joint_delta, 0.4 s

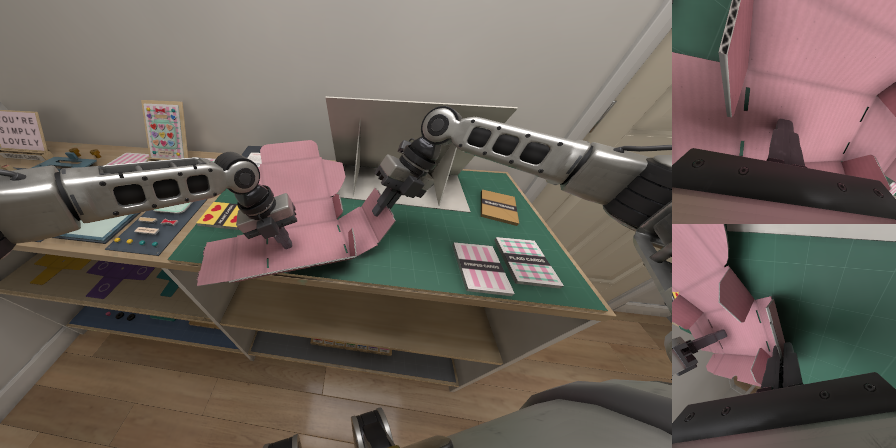R joints 75 55 -77 92 104 -75 34, 475 -210 87, 1 45 -89, -1 -89 -45, 2. L joints 87 20 -103 81 97 -63 58, 484 14 24, 0 -26 -97, -2 -97 26, 0. Torso joints 419. Base. Head -14 45. Camera 116 -19 435, 69 -17 -71, -24 -97 0

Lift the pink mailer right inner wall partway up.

R597388462518406385664498 L487494493488494508495500 B500500500 E501500
